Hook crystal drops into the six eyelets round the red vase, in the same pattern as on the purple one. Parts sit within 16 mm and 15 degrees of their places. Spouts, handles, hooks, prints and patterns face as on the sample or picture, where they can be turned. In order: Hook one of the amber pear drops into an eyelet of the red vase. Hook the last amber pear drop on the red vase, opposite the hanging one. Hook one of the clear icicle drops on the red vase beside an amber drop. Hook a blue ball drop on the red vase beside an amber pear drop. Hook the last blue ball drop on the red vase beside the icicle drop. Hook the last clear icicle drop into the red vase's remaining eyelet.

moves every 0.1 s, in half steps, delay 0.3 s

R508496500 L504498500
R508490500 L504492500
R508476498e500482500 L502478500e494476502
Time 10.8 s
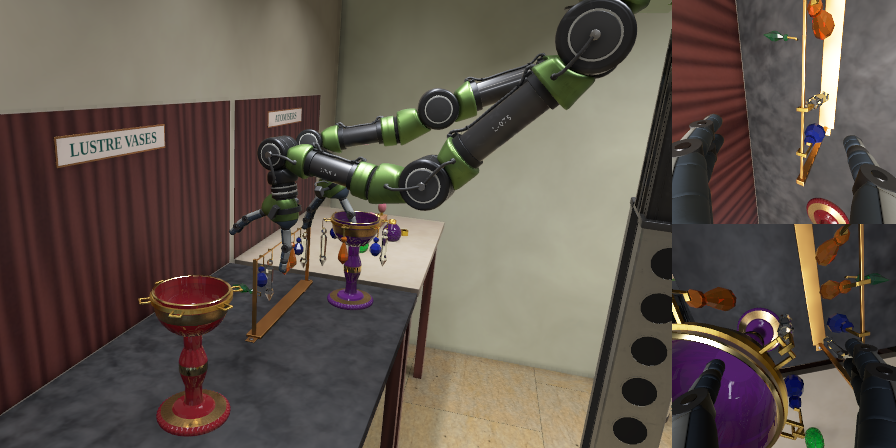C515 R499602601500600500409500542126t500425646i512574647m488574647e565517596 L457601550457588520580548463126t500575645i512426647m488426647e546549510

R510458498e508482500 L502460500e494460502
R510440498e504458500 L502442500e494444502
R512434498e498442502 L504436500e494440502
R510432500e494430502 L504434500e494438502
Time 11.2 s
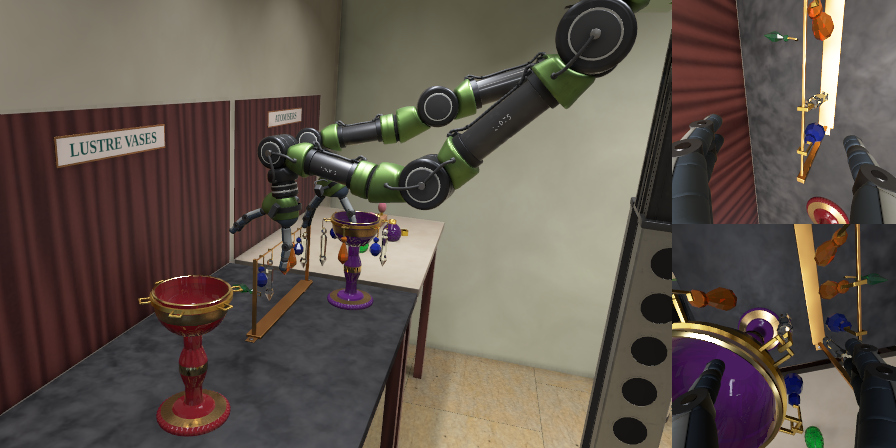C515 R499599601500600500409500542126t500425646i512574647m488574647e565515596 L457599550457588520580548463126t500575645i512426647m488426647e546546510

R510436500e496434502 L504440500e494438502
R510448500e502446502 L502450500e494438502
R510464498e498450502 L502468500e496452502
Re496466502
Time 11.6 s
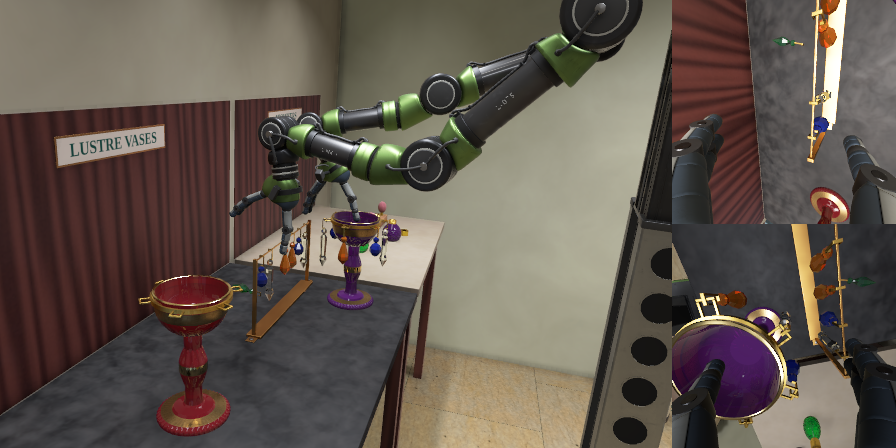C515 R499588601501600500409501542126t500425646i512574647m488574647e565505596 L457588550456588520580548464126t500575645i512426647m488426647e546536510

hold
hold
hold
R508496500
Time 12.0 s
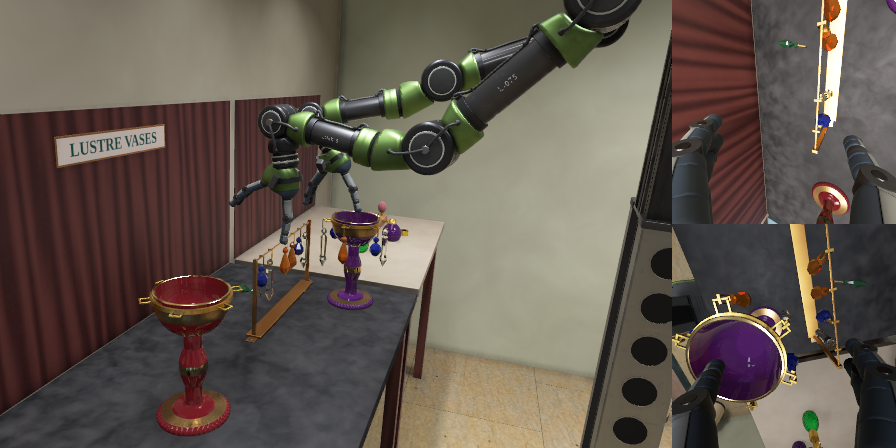C515 R500584601500600500409500542126t500425646i512574647m488574647e565499596 L457584550457588520580548463126t500575645i512426647m488426647e546531510

L504496500t500499500i500501500m500501500
R498486504500504504500e502494504 L504494504506500502500t500491500i500509500m500509500
R482470510500512510500e500496508 L504492508516500504500t500488500i500512500m500512500
R466458522502522516500e498496516 L506492514530500506500t500489500i500511500m500511500
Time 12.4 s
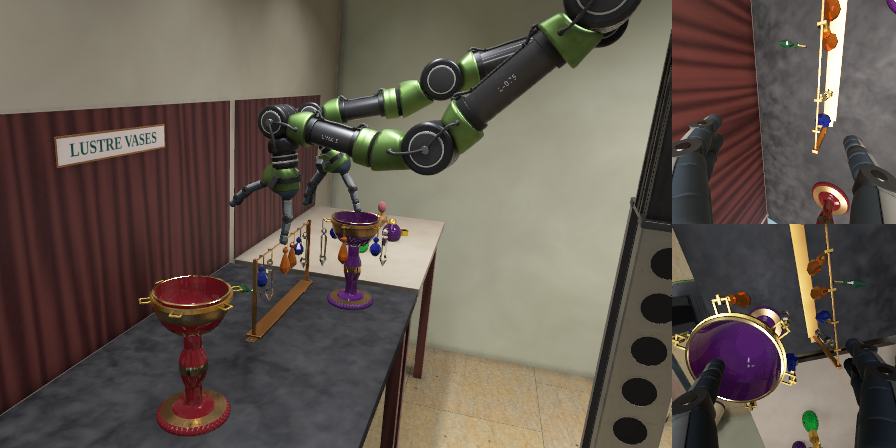C515 R499584601500600500409500542126t500425646i512574647m488574647e564498596 L457584550457588520580548463126t500575645i512426647m488426647e546531510

R458454531502528518500e498482522 L510490520540498509500t500489500i500511500m500511500
R457460543504530520500 L514486526544498511500t500489500i500511500m500511500
R461470553506530522500 L520482530546498513500t500489500i500511500m500511500
R471480564506530520500 L526480534548500513500t500489500i500511500m500511500
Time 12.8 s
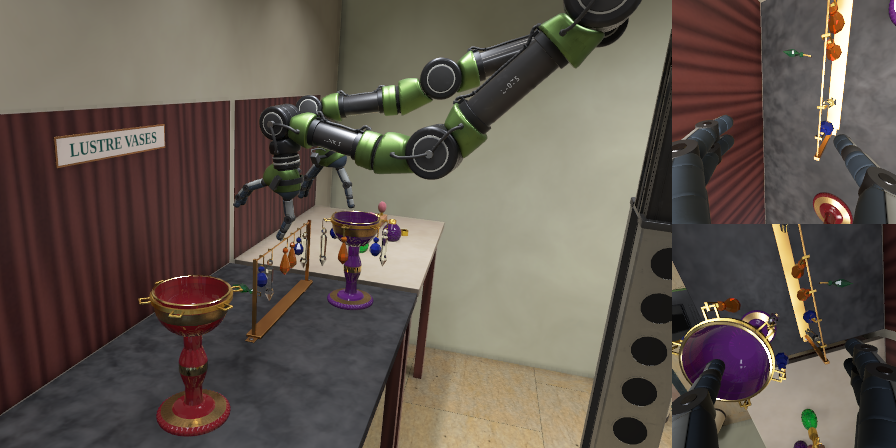C515 R494580603495600501413495549126t500425646i512574647m488574647e565498597 L457583552455584529579553469108t500563646i512438647m488438647e548533508

R481488572506532520500 L529478538548500513500t500489500i500511500m500511500
R493494578508532520500 L535478541548498513500t500489500i500511500m500511500
R505498582508530520500 L539476543548498513500t500489500i500511500m500511500
R517504584510528518500 L545476543548498511500t500489500i500512500m500512500
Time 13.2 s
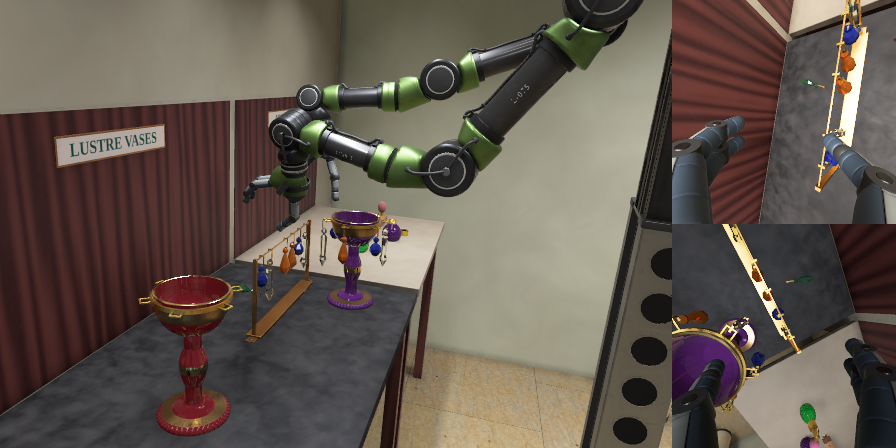C515 R486575614482598506426483565126t500425646i512574647m488574647e566500603 L460580559448568552574566488078t500548646i512453647m488453647e557541501

R529504586510528518500 L551476543548498511500t500488500i500512500m500512500
R539508587512528518500 L555476543548496511500t500488500i500512500m500512500
R553508587514526518500 L559478543548496511500t500494500i500504500m500504500
R565508587514526518500 L561480543548494509500t500491497i500507498m500507498
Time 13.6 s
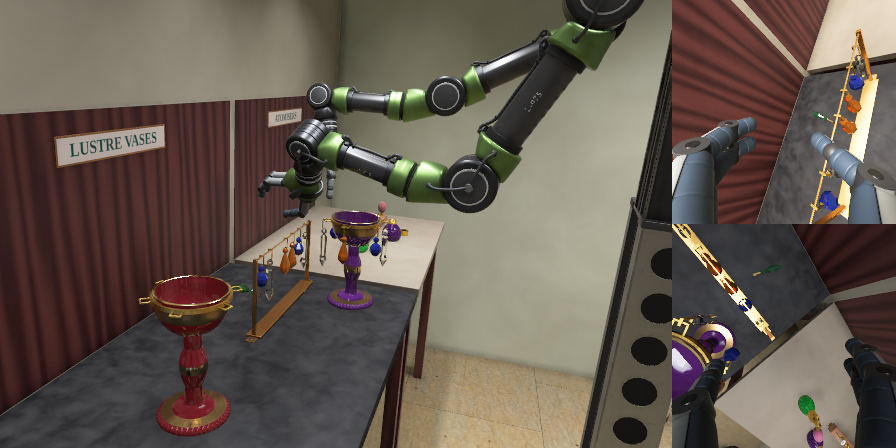C515 R487576629474595515441472576126t500425646i512574647m488574647e574512608 L467575567443547567570571509052t500535646i512466647m488466647e567547497

R577508585514524518500 L565484543548494509500t500495500i500505500m500505500
R587506583516524518500 L569486543548492507500t500491498i500507499m500507499
R597504579516524516500 L575492539548490507500t500484495i500513497m500513497
R605500575518522514500 L578496535548488503500t500497499i500503499m500503499
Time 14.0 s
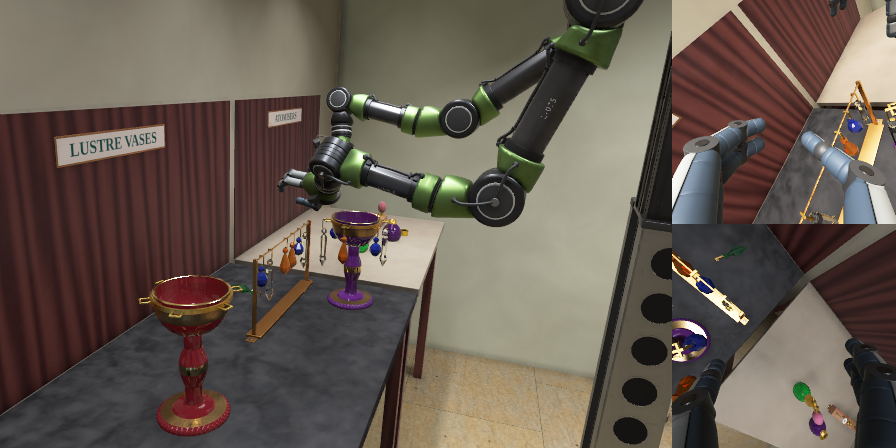C515 R496577644467590527457460581126t500425646i512574647m488574647e587527610 L477572575439524576565569531034t500525645i512474646m488474646e580552493

R611496570518522514500 L582504529546486501500t500505502i500498501m500498501
R617492566518520512500 L584510525544484497500
R621488562516520512500 L588514519540482495500
R625486558516520510500 L588516513536480491500
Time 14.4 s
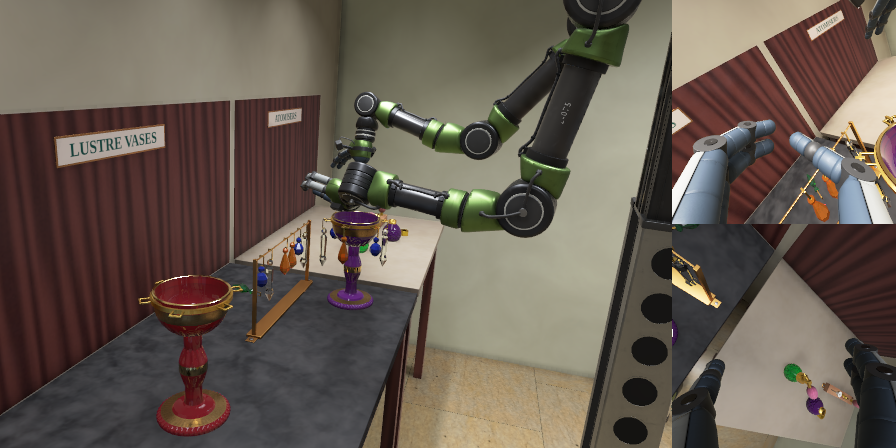C515 R513578658463584540472449581126t500425646i512574647m488574647e604539609 L490570581434501575561559553021t500518643i512481645m488481645e593555489

R627484554516520510500 L586516507532478488500
R627482550516518508500 L584516501528478484500
R627478548516518508500 L582514497526480482500
R627476546516518506500 L578512491522480480500
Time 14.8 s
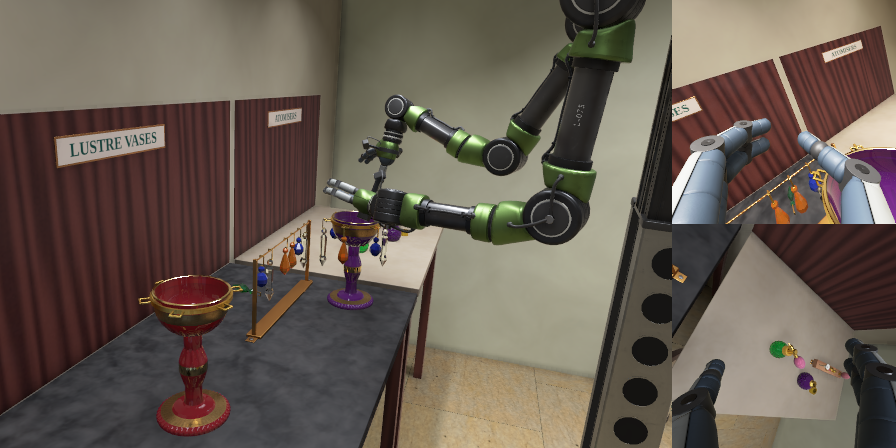C515 R534575669463577552485440579126t500425646i512574647m488574647e620548606 L504572584425489565556542571030t500524646i512477647m488477647e604556483

R627476542516518506500 L572512487520480478500
R627476540514518506500 L568512485516480476500
R629474538514518506500 L562510481512480474500
R629472538514518506500 L558510479508482472500
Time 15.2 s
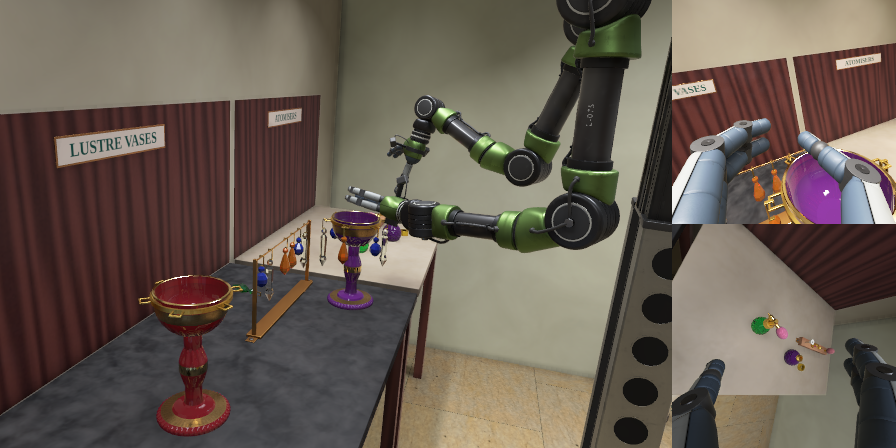C515 R554572677465571561495434575126t500425646i512574647m488574647e630552602 L516575583417489555551527582030t500524646i512477647m488477647e610555478

R630472536514518504500 L554506477506482470500
R616474532512518502500 L544500479506484474500
R592478523510514502500 L532500480504486480500
R572484517508512502500 L524502486502492484500
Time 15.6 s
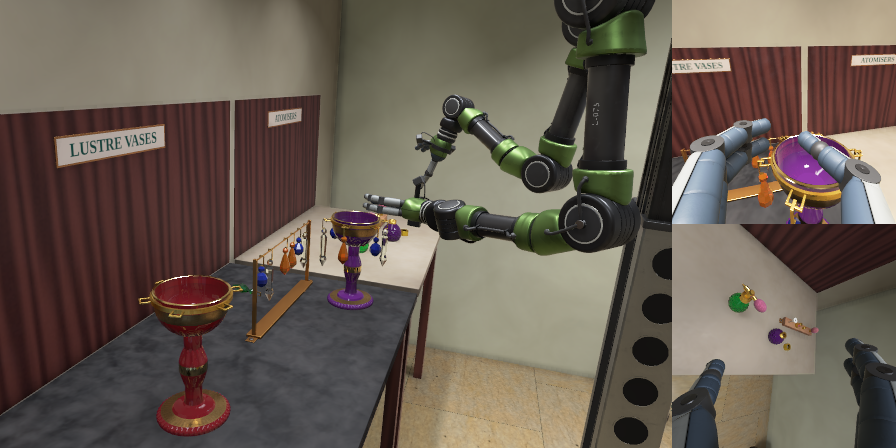C515 R578567685469564571506427568126t500425646i512574647m488574647e643555594 L527577580410501543543512589030t500524646i512477647m488477647e613554468

R560486513506510500500 L520504488500494484500
R564486515506510500500 L520500488498494482500
R582480519508512500500 L524498484496492478500
R604476523510516502500 L528500480496490474500
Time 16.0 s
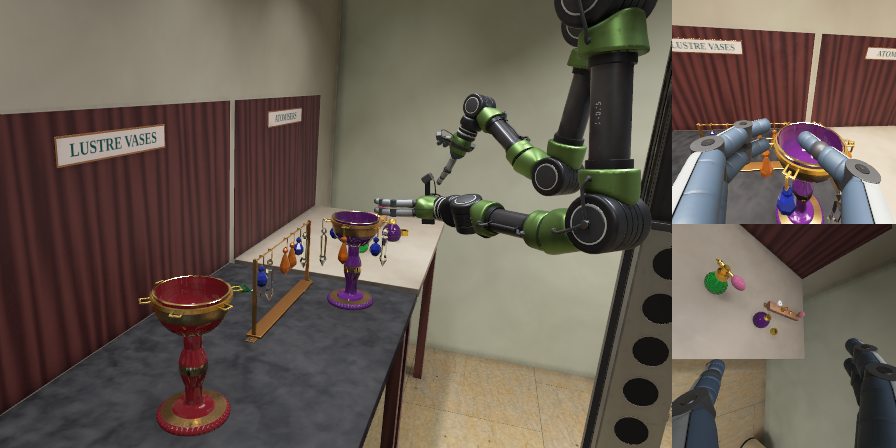C515 R593564689474560576512424564126t500425646i512574647m488574647e647555590 L532578577408511537538505592030t500524646i512477647m488477647e613553464

R614472524512518502500 L532500478496488470500
R614472522512518500500 L530498476494488470500
R602476519510516500500 L526496478494488470500
R590478517510514500500 L522498478494490472500
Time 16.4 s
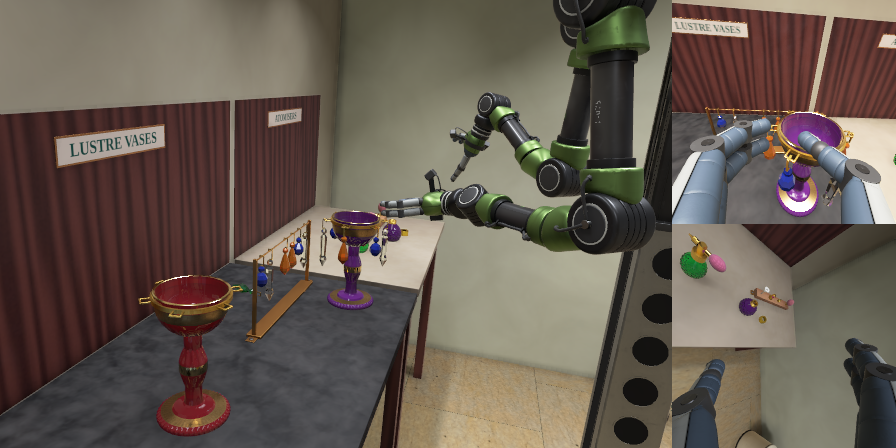C515 R608560693480556581518421559126t500425646i512574647m488574647e649556586 L536579574408525532533502594030t500524646i512477647m488477647e613552460

R572482513508512500500 L518498482494492474500
R556486509506510498500 L516496484494494478500
R534490504 L514496486494496482500
L512496488496496486500
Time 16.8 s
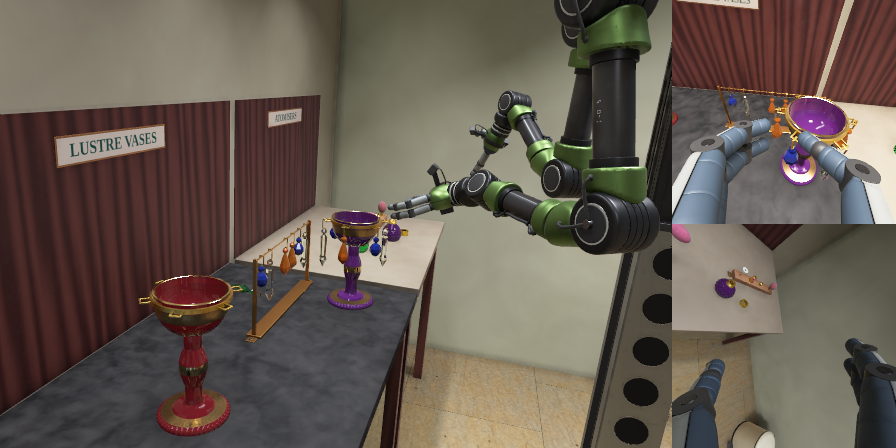C515 R625557696486551585523418553126t500425646i512574647m488574647e650556584 L541579570412541525527500596030t500524646i512477647m488477647e613552458

hold
hold
L502500498500500498500
hold
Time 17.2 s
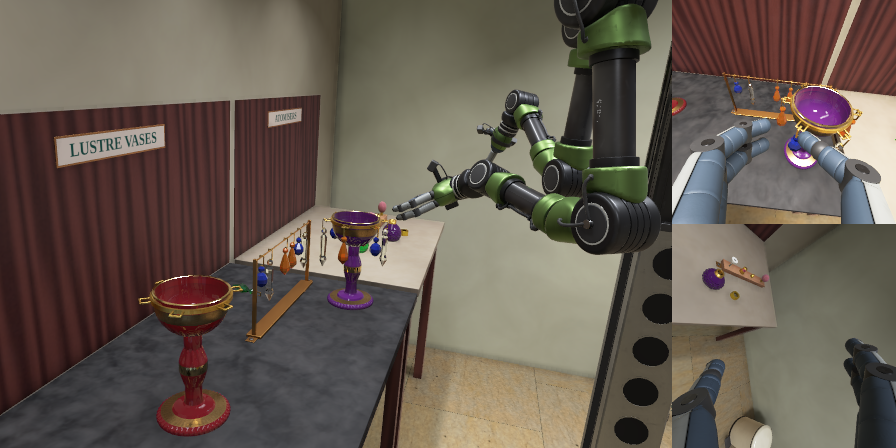C515 R629555697489550586523417551126t500425646i512574647m488574647e650556584 L543578569416550522525500597030t500524646i512477647m488477647e613552458

hold
hold
hold
hold
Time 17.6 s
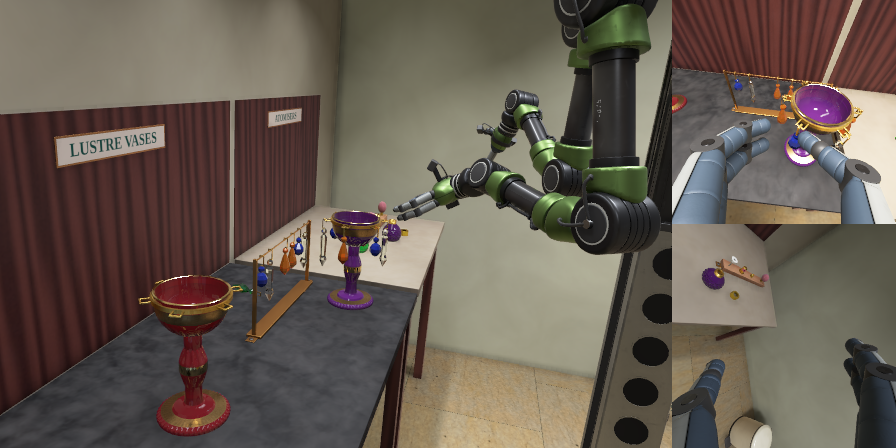C515 R629555697489550586523417551126t500425646i512574647m488574647e650556584 L543579569416550522525500597030t500524646i512477647m488477647e613552458

L500498498
R502498496 L500498496
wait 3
B500501499
B503507494
B508517485
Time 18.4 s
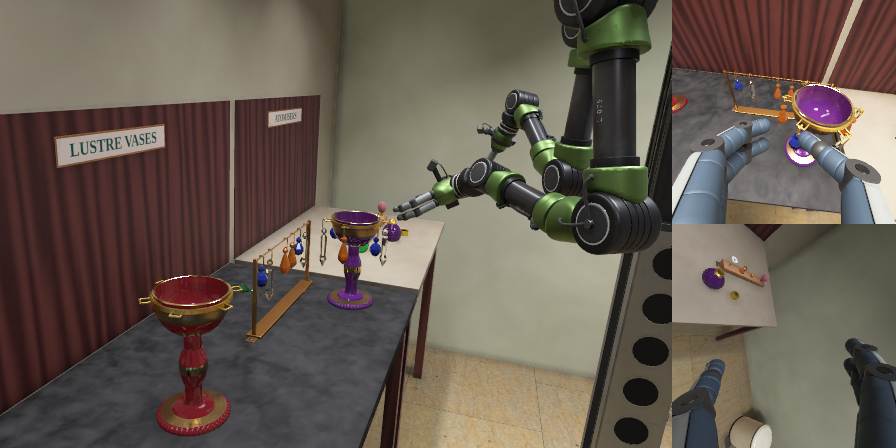C515 R629555697489550586523417551126t500425646i512574647m488574647e650556584 L543578568416550522525500597030t500524646i512477647m488477647e613552458

B514529475
B519540465
B523548458
B526554452
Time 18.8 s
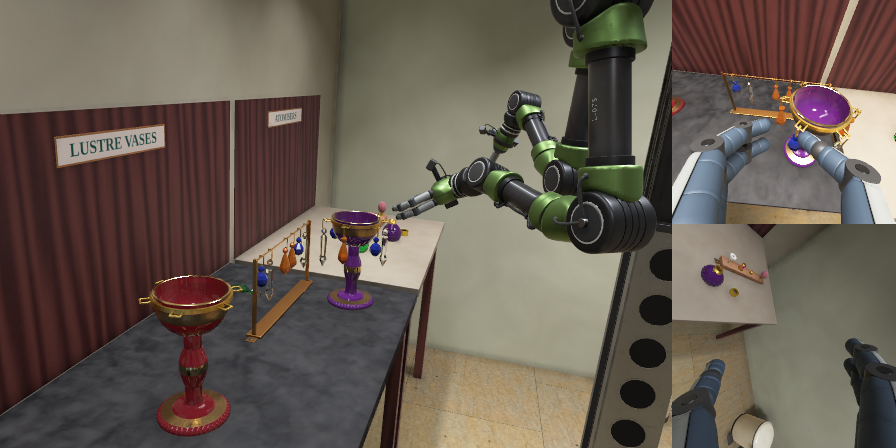C515 R632556694492550586526418550126t500425646i512574647m488574647e647556579 L541578569417550525529501596030t500524646i512477647m488477647e605552454

B528558448
B529560446
B529559447
B528555450
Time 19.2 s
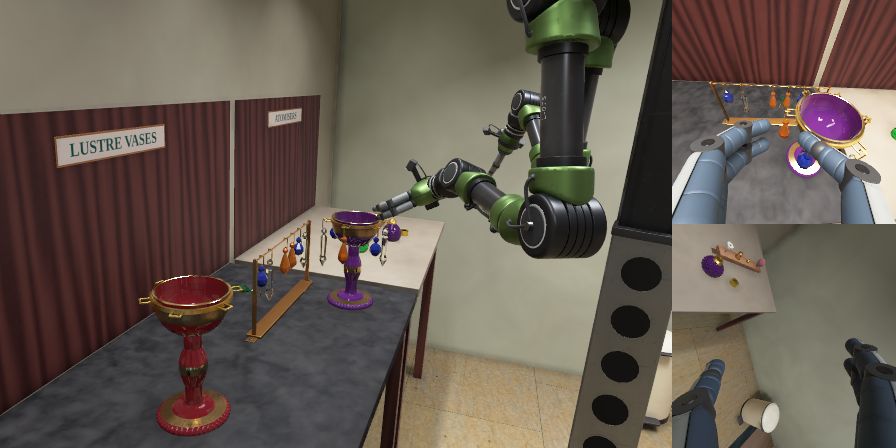C515 R634555677504550587532417546126t500425646i512574647m488574647e635556563 L527578566421550536542500591030t500524646i512477647m488477647e577552445

B525550455
B520542462
B515533471
B510522480
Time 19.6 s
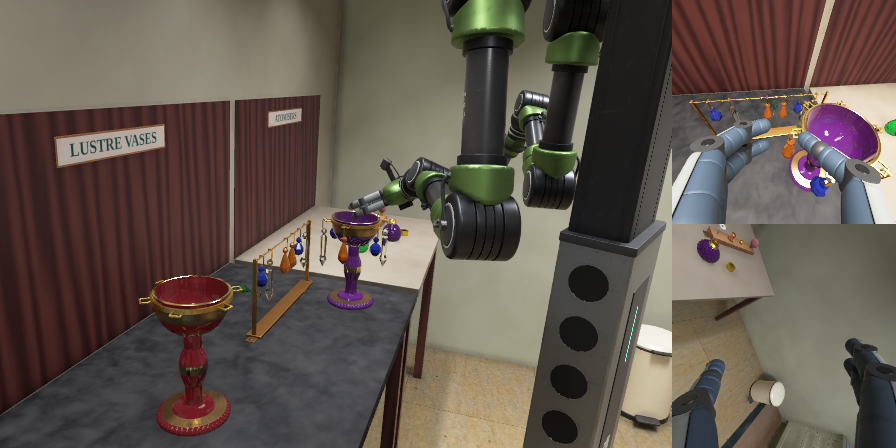C515 R635555662517550585538417541126t500425646i512574647m488574647e620556548 L513578567428550547555500584030t500524646i512477647m488477647e545552440

R511502502501500502500 B505511490
hold
hold
hold
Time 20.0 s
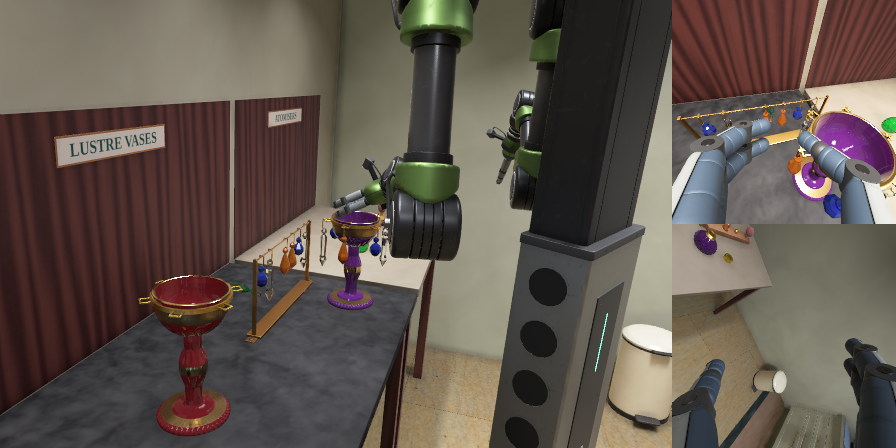C515 R635555655522550584541417538126t500425646i512574647m488574647e613556543 L507579568431551552560500580030t500524646i512477647m488477647e531552440

hold
hold
hold
hold
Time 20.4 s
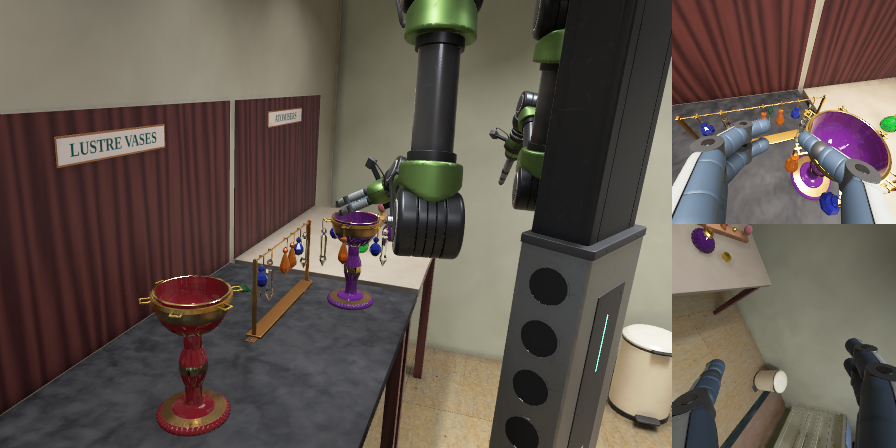C515 R637556656522550584541417538126t500425646i512574647m488574647e613556543 L509578569431550551560500580030t500524646i512477647m488477647e532552440

hold
hold
L490510491506494504500
L475524484510490509500
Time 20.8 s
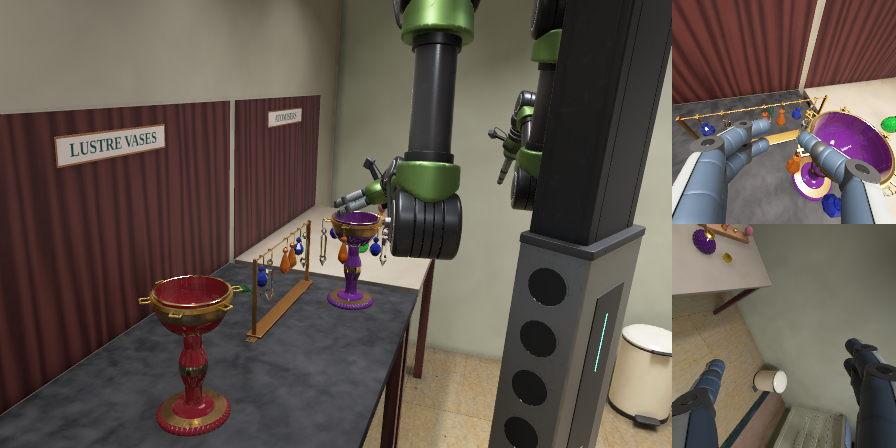C515 R636555655522549584541417538126t500425646i512574647m488574647e613556543 L508578569431550552560500580030t500524646i512477647m488477647e531552440

L455540477515486511500
L445550474518488512500
L437560475518490508500
L434568480517492504500
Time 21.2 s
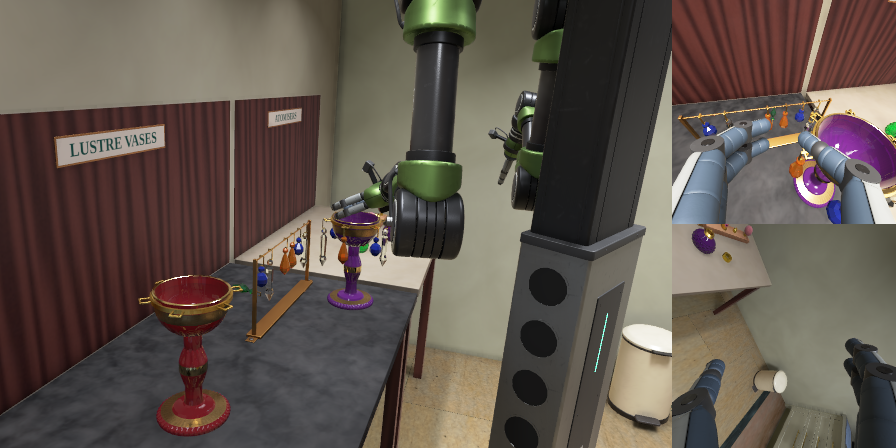C515 R636555655522550584541417538126t500425646i512574647m488574647e613556543 L505581567427547551557499582030t500524646i512477647m488477647e531552439

L438572490
L442572499506500500500
L446574510500504496500
L450578521497506493500
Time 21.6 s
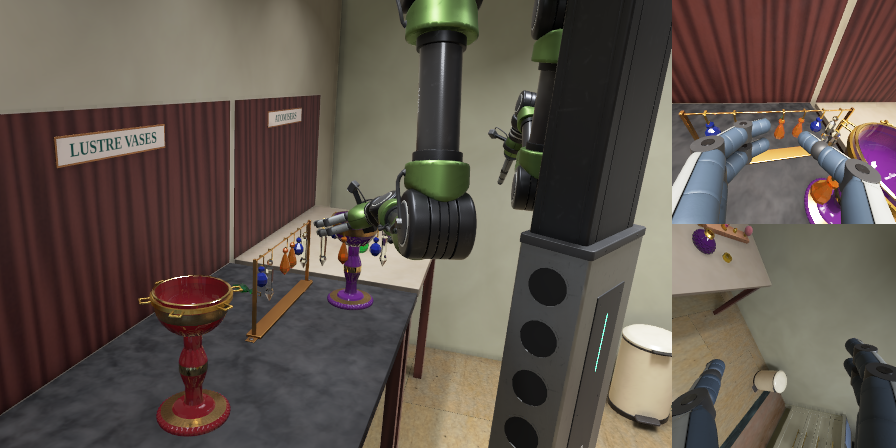C515 R636555655522550584541417538126t500425646i512574647m488574647e613556543 L493593564422538550551492585030t500524646i512477647m488477647e536551438

L457576532491510493500
Re500500500 L463574538486512492500e496514568
L472564539480514493500
L478560537478514493500
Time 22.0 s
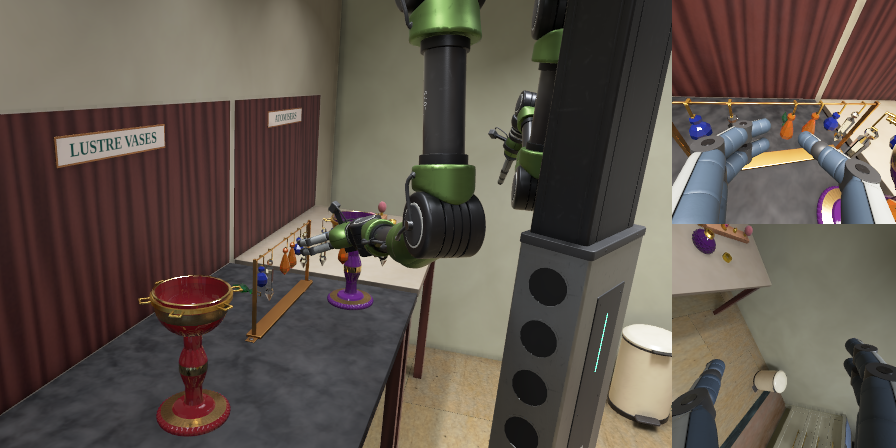C515 R636555655522550584541417538126t500425646i512574647m488574647e613555542 L484606567425540552554491584030t500524646i512477647m488477647e539553446

L483542528479510495500
L491524514
L498508505
hold
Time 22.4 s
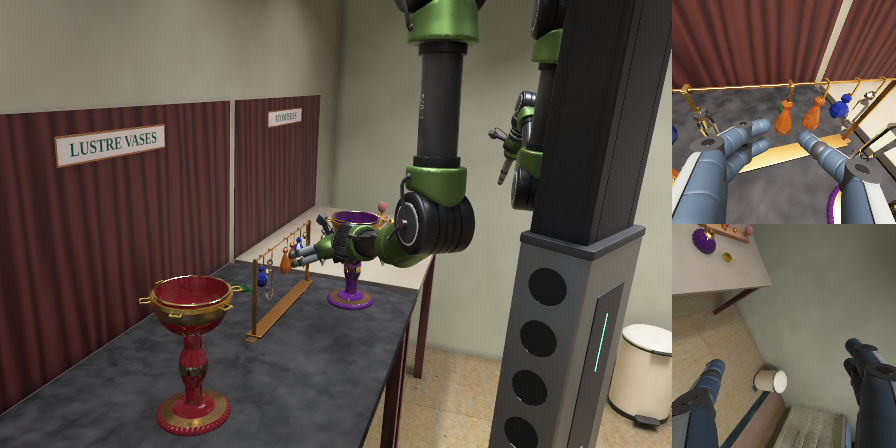C515 R636555655522550584541417538126t500425646i512574647m488574647e613556543 L480616574430548553560499580030t500524646i512477647m488477647e537555456

hold
hold
L486506508
L472514515
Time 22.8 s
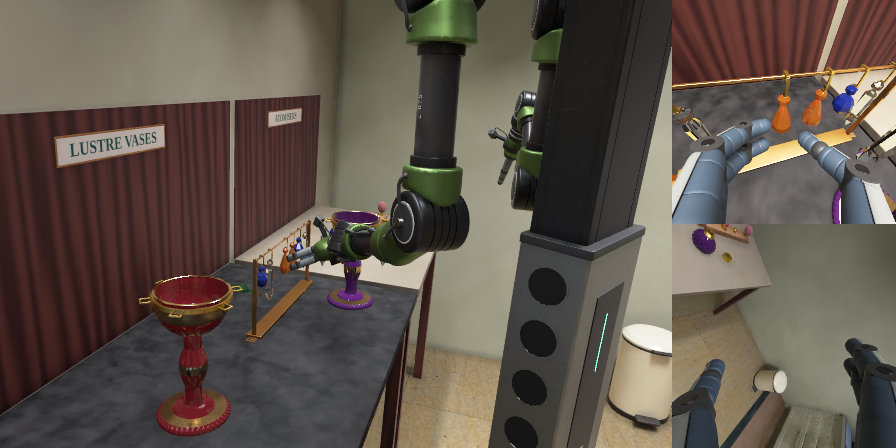C515 R636555655522550584541417538126t500425646i512574647m488574647e613556542 L480617575431550552561500580030t500524646i512477647m488477647e536555457

L464520523
L466524522
L471520520
L478516515
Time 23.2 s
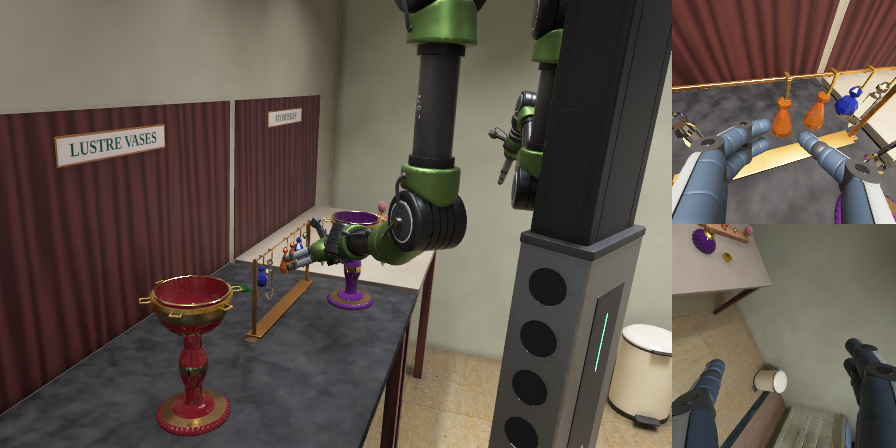C515 R636555655522550584541417538126t500425646i512574647m488574647e613556543 L476619577431550552561500580030t500524646i512477647m488477647e535556461

L486508508
L491504504t500495500i500504500m500504500
L496502501i500505500m500505500
L498502501t500495500i500505500m500505500
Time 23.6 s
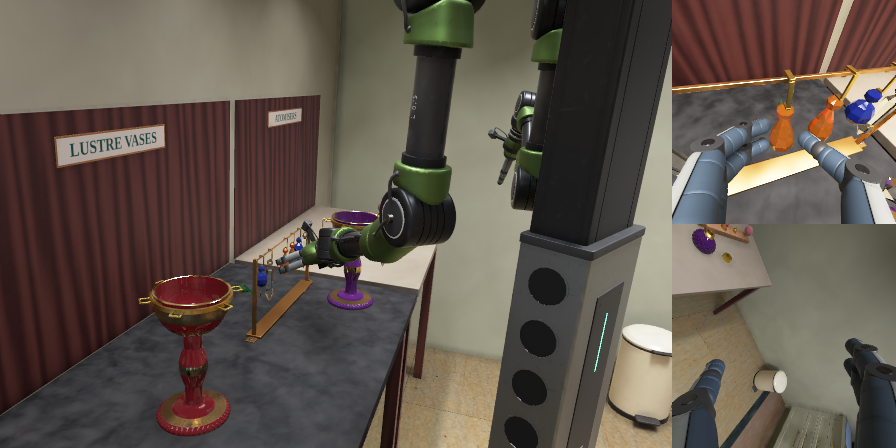C515 R636555655522550584541417538126t500425646i512574647m488574647e613556543 L472622580431550552561500580030t500524646i512477647m488477647e533556467

Lt500499500i500505500m500501500
Lt500498500i500501500m500502500
Lt500493498i500503499m500505499
Lt500488496i500506498m500509497
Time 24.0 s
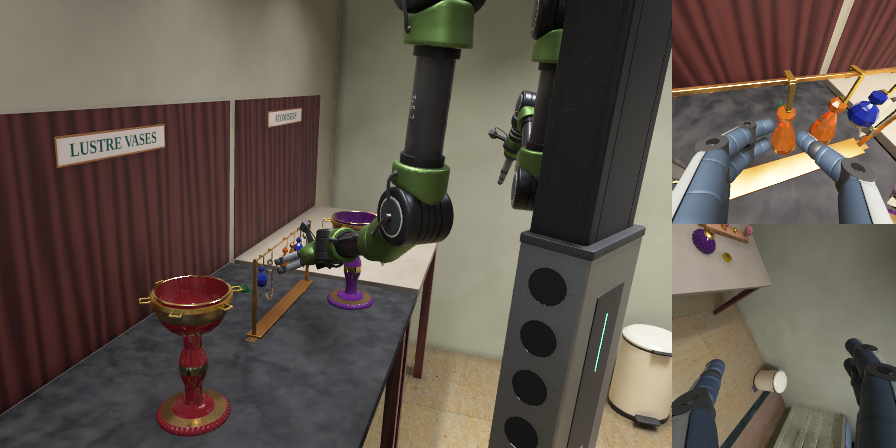C515 R636555655522550584541417538126t500425646i512574647m488574647e613556542 L471622581431550552561500580023t500521646i512482647m488479647e532556468

Lt500486495i500509497m500512496
hold
L501494497t500487495i500509497m500513496
L500486496
L501480497
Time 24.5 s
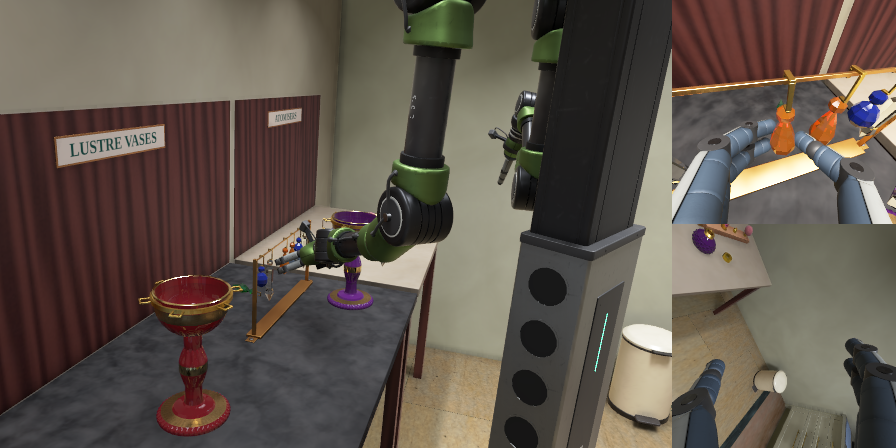C515 R636555655522550584541417538126t500425646i512574647m488574647e613556543 L471622581431550552561500580020t500518645i512483646m488480647e532556468

L503478497
L513478495
L522480489
L524478478503500501500
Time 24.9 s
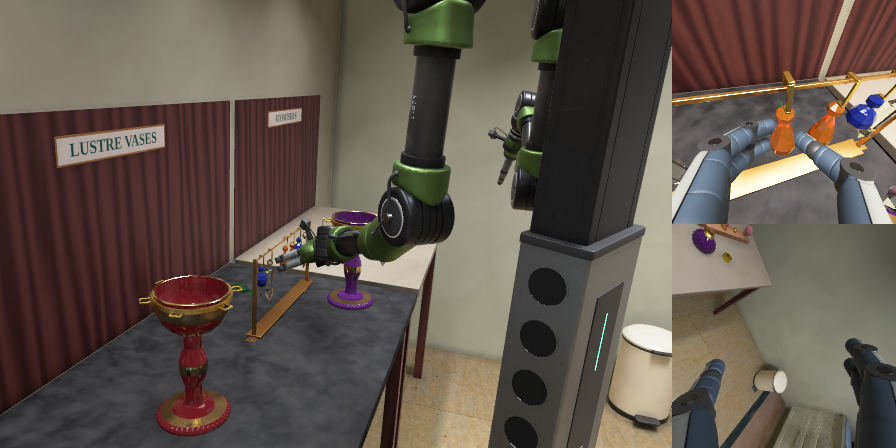C515 R636555655522550584541417538126t500425646i512574647m488574647e613556543 L471620581431550552561500580020t500518645i512483646m488480647e533556467

L521478466504498500500
L516476453506494500500
L514472441508490499500
L508470432508486499500
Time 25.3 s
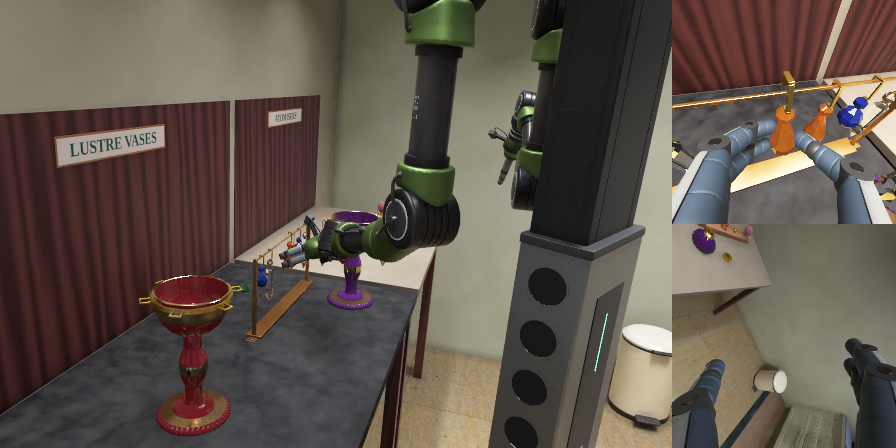C515 R636555655522550584541417538126t500425646i512574647m488574647e613556542 L475617578431549553560500580020t500518645i512483646m488480647e535556462

L504470423510482498500
L499468419513476499500
L496468413513472499500
L491470411513464499500
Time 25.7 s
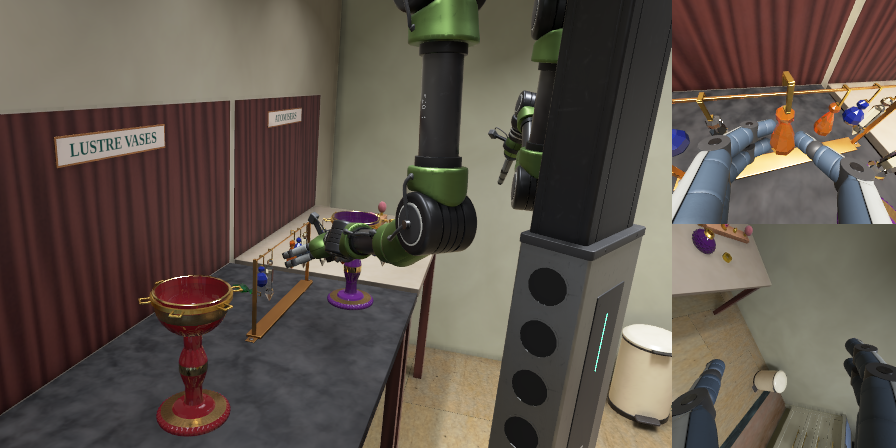C515 R636555655522550584541417538126t500425646i512574647m488574647e613556542 L476612567428548550554495584020t500518645i512483646m488480647e540554451

L488470408513460499500
L483472408511454500500
L480474409509452501500
L477480413507452502500
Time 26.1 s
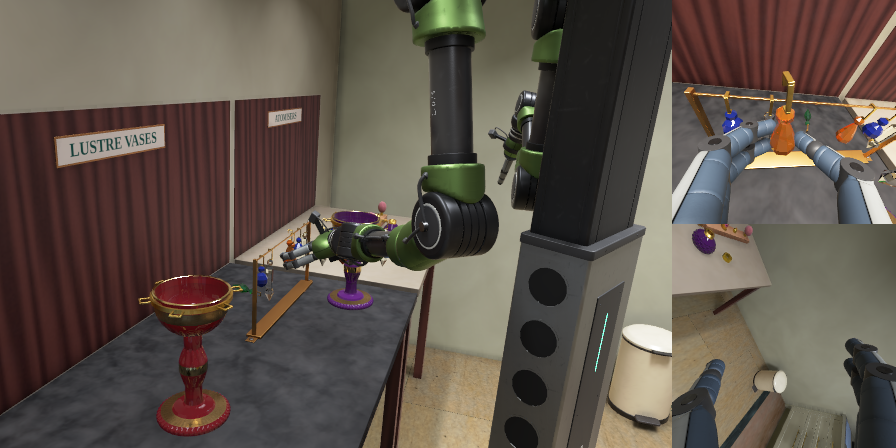C515 R636555655522550584541417538126t500425646i512574647m488574647e613556543 L475607552420545538537488592020t500518645i512483646m488480647e544551441

L473484414503452501500
L471488419500452500500
L468490422497450499500
L465494428497450499500
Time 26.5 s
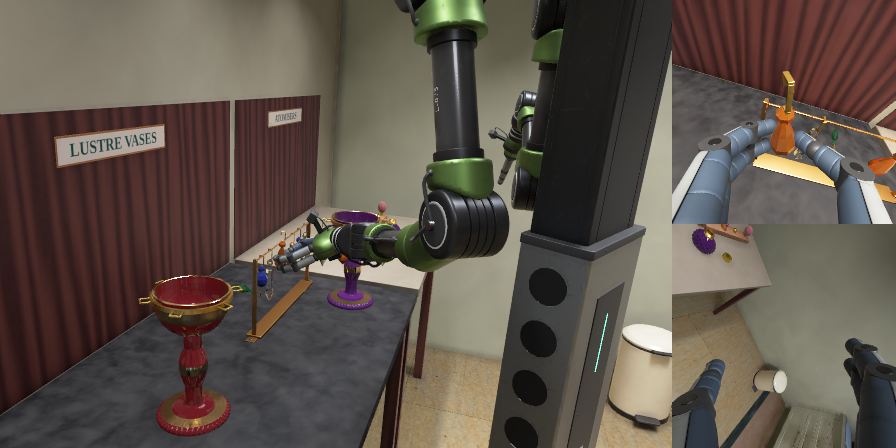C515 R636555655522550584541417538126t500425646i512574647m488574647e613556543 L471603536412544517511484598020t500518645i512483646m488480647e544549434

L464496430497450499500
L462500435495452498500
L463504437494452496500
L460506441494452496500
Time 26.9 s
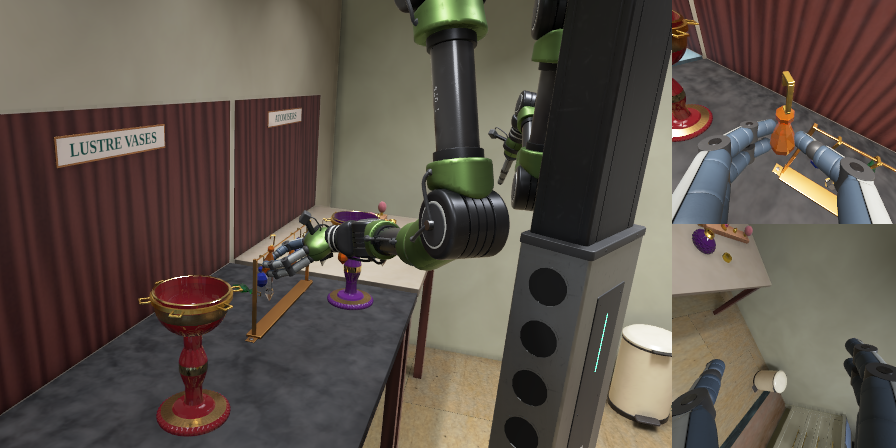C515 R636555655522550584541417538126t500425646i512574647m488574647e613556543 L465602523411545490482485597020t500518645i512483646m488480647e544550435

L458508441494452496500
L457510444495452493500
L457512444495452493500
L456512448497452493500
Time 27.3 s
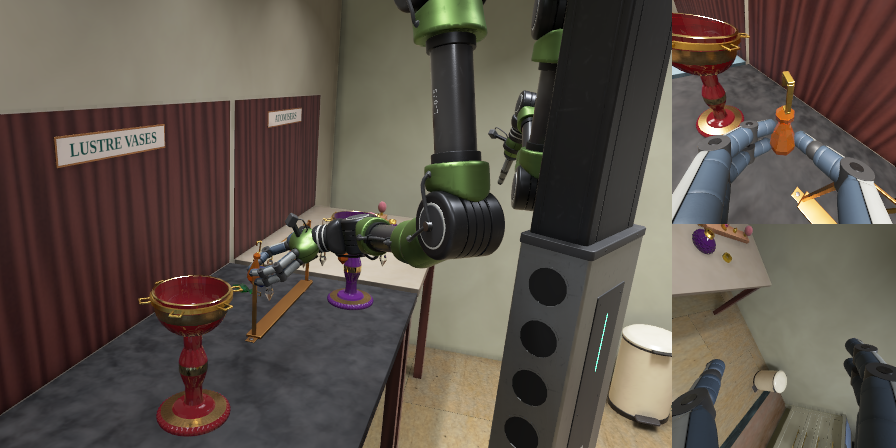C515 R636555655522550584541417538126t500425646i512574647m488574647e613556543 L458603512419546465455489589020t500518645i512483646m488480647e544552441

L457512450497452493500
L458512454496452491500
L461510455496454491500
L465510460499458492500
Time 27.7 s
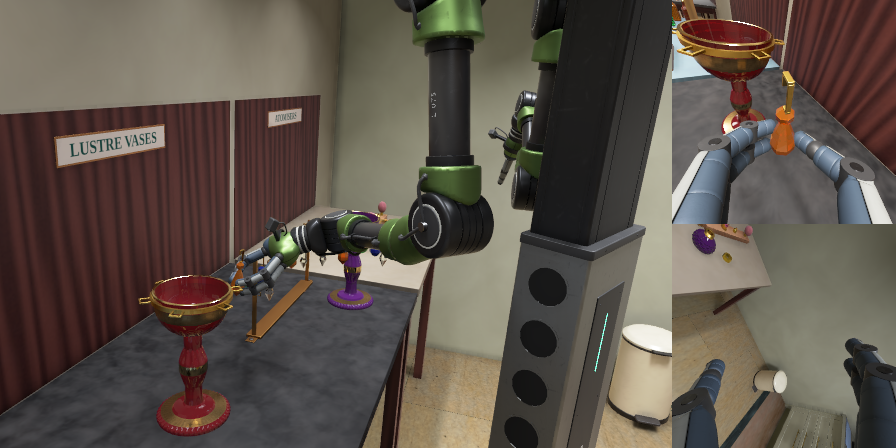C515 R636555655522550584541417538126t500425646i512574647m488574647e613556543 L451606502434548442432493573020t500518645i512483646m488480647e542554451

L467508464499462492500
L473506470500468494500
L480504476500474494500
L490502485
